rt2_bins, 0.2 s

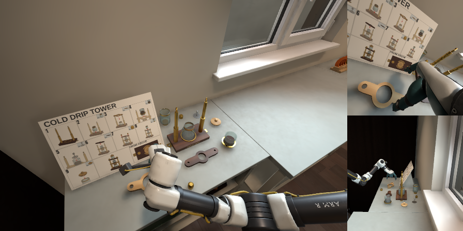R 614 -357 106, 12 -3 -99, 21 -98 5, 96, tips 15 -9 124, 24 101 126, 6 103 125, -10 40 66, -21 39 60. Base. Camera 527 -60 662, 3 -72 -69, -100 -5 1

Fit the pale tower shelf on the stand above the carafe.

0 140 141 112 132 143 142 1 128 128 128 128 128 128 128 128 128 128 128 128 128 128 128 128 128 128
